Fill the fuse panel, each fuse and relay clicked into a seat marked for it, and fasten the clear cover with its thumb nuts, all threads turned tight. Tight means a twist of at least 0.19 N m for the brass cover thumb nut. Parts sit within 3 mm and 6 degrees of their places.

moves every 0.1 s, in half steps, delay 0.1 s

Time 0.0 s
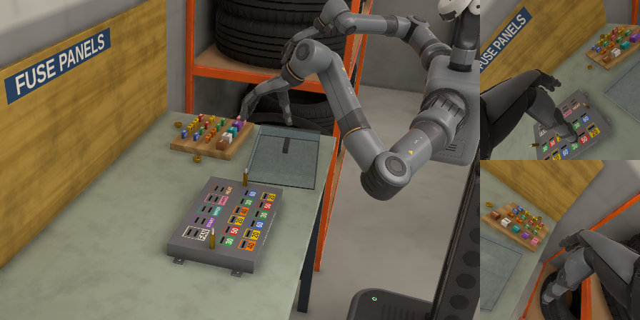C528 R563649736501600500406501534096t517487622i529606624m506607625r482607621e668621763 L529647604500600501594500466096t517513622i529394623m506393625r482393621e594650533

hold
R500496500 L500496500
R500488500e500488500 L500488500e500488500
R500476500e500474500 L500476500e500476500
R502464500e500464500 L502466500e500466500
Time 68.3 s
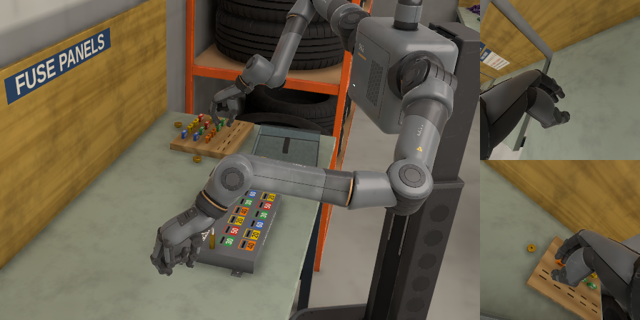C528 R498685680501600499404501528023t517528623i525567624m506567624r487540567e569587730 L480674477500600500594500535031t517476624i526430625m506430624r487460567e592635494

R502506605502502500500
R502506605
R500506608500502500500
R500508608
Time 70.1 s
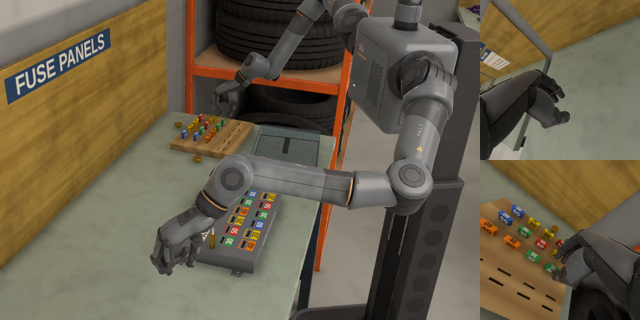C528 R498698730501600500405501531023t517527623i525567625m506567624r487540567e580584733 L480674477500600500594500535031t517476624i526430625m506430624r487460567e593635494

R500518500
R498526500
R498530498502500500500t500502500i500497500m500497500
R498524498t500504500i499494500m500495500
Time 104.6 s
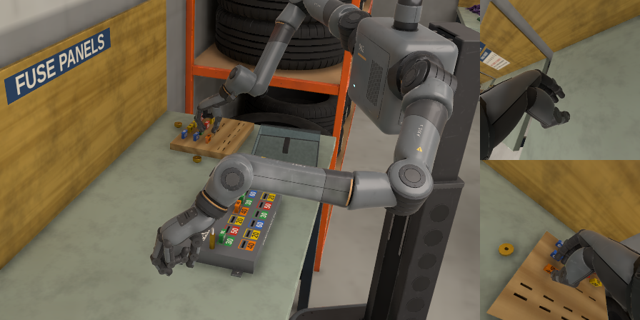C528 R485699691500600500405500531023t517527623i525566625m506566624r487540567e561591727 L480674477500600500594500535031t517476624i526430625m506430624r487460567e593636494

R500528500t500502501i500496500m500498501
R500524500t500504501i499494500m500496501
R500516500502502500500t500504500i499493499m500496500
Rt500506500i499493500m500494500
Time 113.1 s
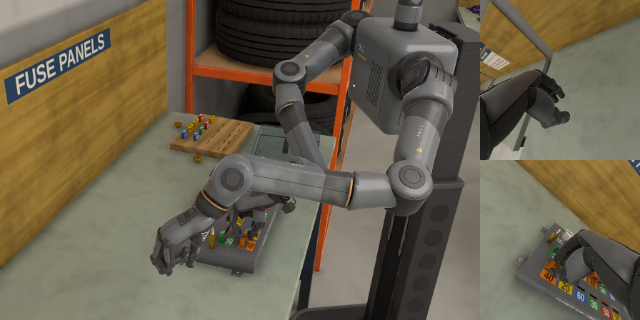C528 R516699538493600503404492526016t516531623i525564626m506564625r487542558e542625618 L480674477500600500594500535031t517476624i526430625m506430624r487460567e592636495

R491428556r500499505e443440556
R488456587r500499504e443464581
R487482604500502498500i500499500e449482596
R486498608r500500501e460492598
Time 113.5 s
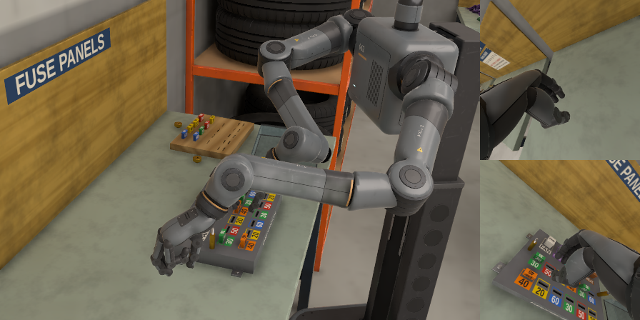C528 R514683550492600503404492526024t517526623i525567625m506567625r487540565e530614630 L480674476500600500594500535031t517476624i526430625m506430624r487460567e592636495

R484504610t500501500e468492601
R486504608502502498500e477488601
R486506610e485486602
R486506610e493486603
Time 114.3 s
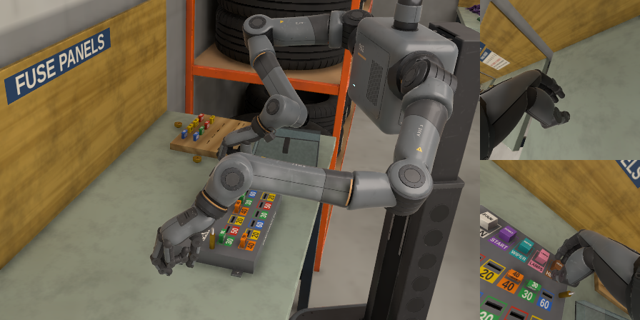C528 R507684597495600502404494527023t517527623i525566625m506567625r487540566e522607675 L480674477500600500594500535031t517476624i526430625m506430624r487460567e592636495

R486504608502502498500e537488601
R486504608e545476598
R486506608500502500500e550472589
R486504606500502500500
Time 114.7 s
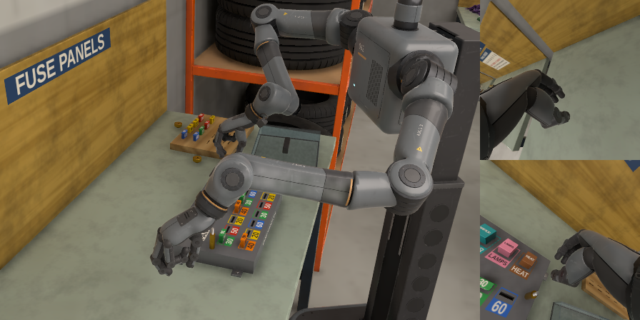C528 R503684621496600502404495528023t517527623i525566625m506567625r487540566e530604698 L480674477501600500594499535031t517476624i526430625m506430624r487460567e592635495

R486502606
R486502606500500498500
R486504608
R486504608
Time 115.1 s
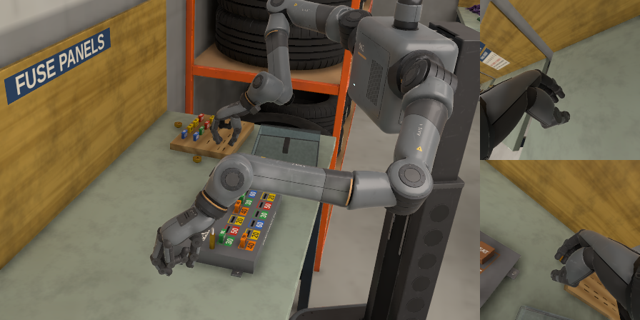C528 R500685644497600502404496529023t517527623i525566625m506567625r487540566e544597716 L480674477500600500594500535031t517476624i526430625m506430624r487460567e592635495

R486504608500502500500
R486504606
R486502606500502498500
R486502606
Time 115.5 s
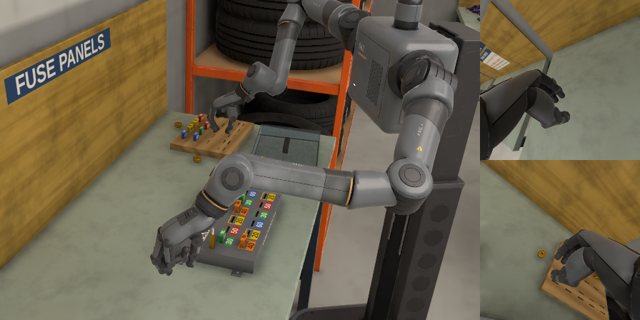C528 R496686668497600501404497529023t517527623i525566625m506567625r487540566e561591727 L480674477500600500594500535031t517476624i526430625m506430624r487460567e592635495

R486504608
R486504608
R486502606
R486502606500502498500
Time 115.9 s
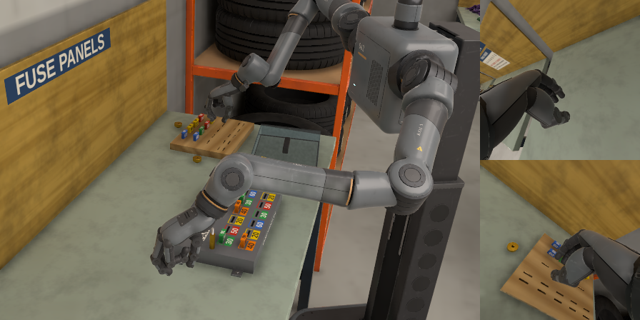C528 R493687692498600501405498530023t517527623i525566625m506567625r487540566e573585731 L480674477500600500594500535031t517476624i526430625m506430624r487460567e592635495

R486502606
R486504606
R486512606
R486520598498500498500
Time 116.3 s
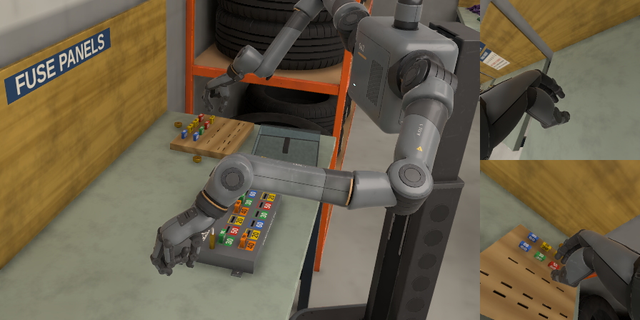C528 R489688716499600501405499530023t517527623i525566625m506567625r487540566e579583732 L480674477500600500594500535031t517476624i526430625m506430624r487460567e592635495

R490534573
R494544546500502500500
R498538523
R499524508
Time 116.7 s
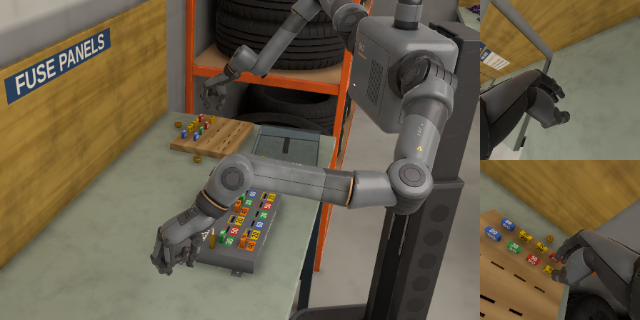C528 R487695732500600500405500531023t517527623i525566625m506567625r487540566e576586732 L480674477500600500594500535031t517476624i526430625m506430624r487460567e592635495

R500512500
hold
hold
hold
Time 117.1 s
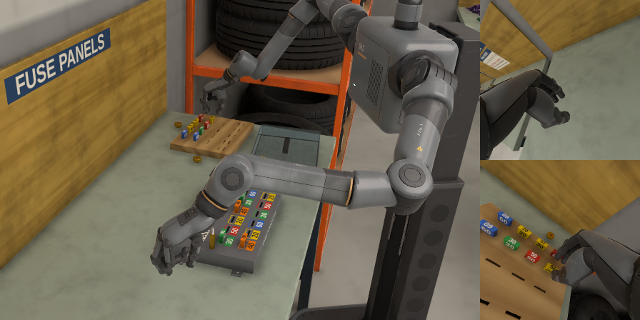C528 R487698733500600500405500531023t517527623i525566625m506567625r487540566e574588732 L480674477500600500594500535031t517476624i526430625m506430624r487460567e592635495

R500508500
R500520498
R500528498502500500500
R498528498t500502500i500498500m500497500
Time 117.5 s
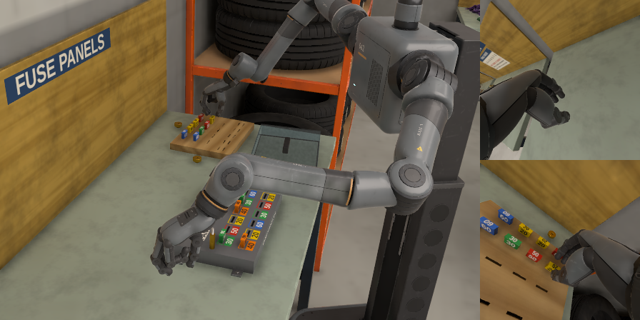C528 R487701733500600500405500531023t517527623i525566625m506567625r487540566e573589732 L480674477500600500594500535031t517476624i526430625m506430624r487460567e592635495

R500524500502500500500t500504500i500496500m500495500
R500516498i500495500m500495500
Rt500504500i500495500m500494500
R500500500t500504500i500495500m500494500
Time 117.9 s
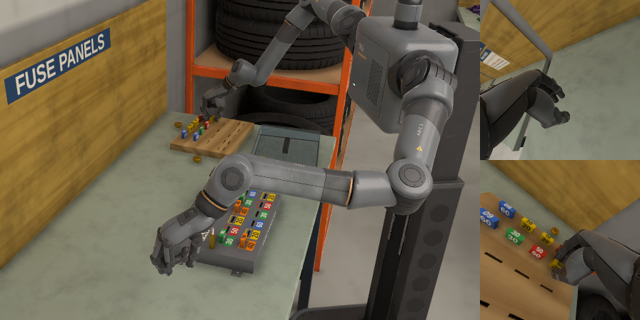C528 R486706733500600501405500531016t517530623i525563625m506563625r487540566e571593732 L480674477500600500594500535031t517476624i526430625m506430624r487460567e592635495

Ri500495500m500494500
Rt500504500i500495500m500494500
Rt500499500i500495500m500499499
Rt501507498i500496499m500496498
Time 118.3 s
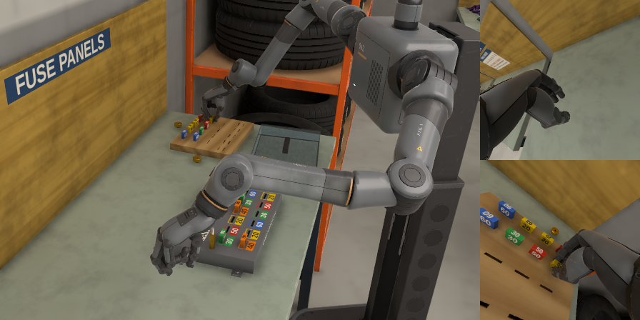C528 R486706733500600501405499531008t517533624i524558625m506557625r487540566e571593732 L480674477500600500594500535031t517476624i526430625m506430624r487460567e592635495

Rt503523491i499490495m500489493r500500498
Rt505537482i499484492m500482490r500500497
Rt506539478i498481490m500480488
Rt506538479i498480490m500480488r500500497
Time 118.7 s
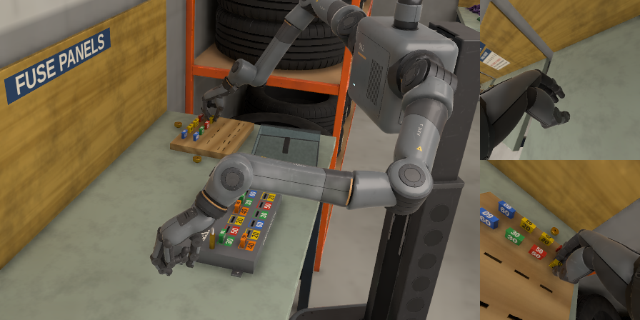C528 R486706733500600501405499531003t517536623i524556624m506556624r487540564e571593732 L480674477500600500594500535031t517476624i526430625m506430624r487460567e592635495

R502498500t506537480r500500497
R502486500m500479488
R502468498r500500497
R502438498
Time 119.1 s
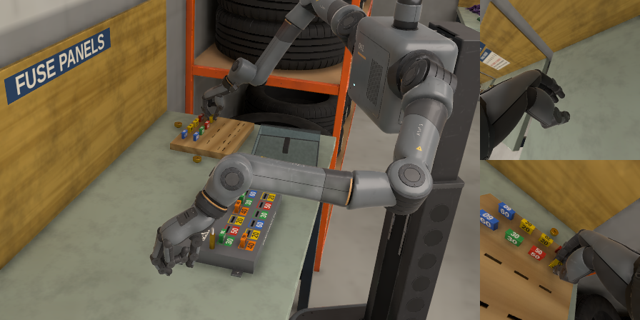C528 R486704733500600501405500531003t517537622i524556624m506556624r487540561e571592732 L480674477501600500594500535031t517476624i526430625m506430624r487460567e592635495

R502418489
R504420465r500501498
R507432436
R510458413
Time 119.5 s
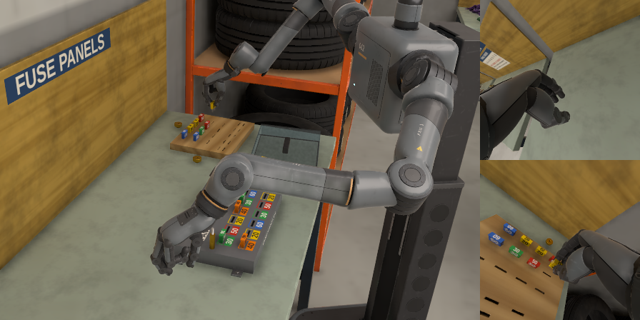C528 R487687727500600501405499531003t517537622i524556624m506556624r487541558e578583732 L480674477500600500594500535031t517476624i526430625m506430624r487460567e592635495

R512484401500498498500i498479490r500501499
R510494395
R510496395
R510496395
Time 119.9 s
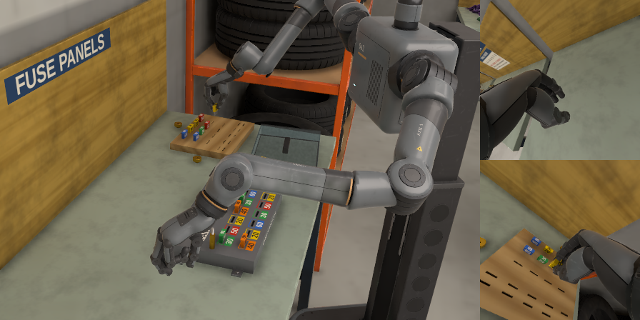C528 R490683705500600501405500530003t517537622i524556624m506556624r487542557e579582732 L480674477500600500594500535031t517476624i526430625m506430624r487460567e592635495

R512496394
R512496394
R512498394500498498500e447520487
R510498395
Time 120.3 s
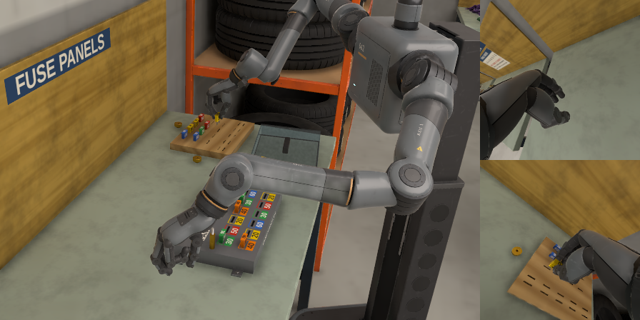C528 R493682682501600501405500530003t517537622i524556624m506556624r487542557e572586731 L480674477500600500594500535031t517476624i526430625m506430624r487460567e592635495

R510494395
R512496394
R512496394
R512496394498498500500e428530456
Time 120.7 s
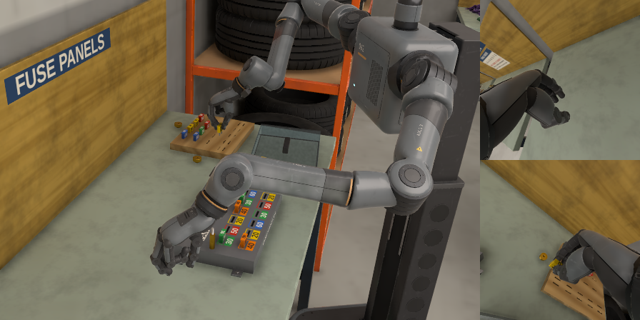C528 R496681659501600501404501530003t517537622i524556624m506556624r487542557e558592726 L480674477500600500594500535031t517476624i526430625m506430624r487460567e592635495

R512496394e426526444
R512496394
R512496392500500498500
R511496397
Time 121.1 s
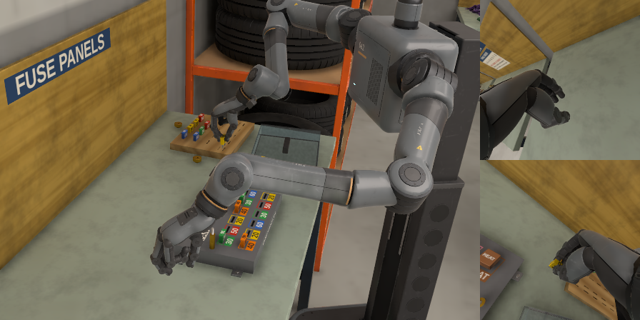C528 R499681635501600501404501529003t517537622i524556624m506556624r487542557e541599714 L480674477500600500594500535031t517476624i526430625m506430624r487460567e592635495

R510494395500498500500e442524419
R512494394498498500500e448524411
R512496394e456524410
R513496396e464522405
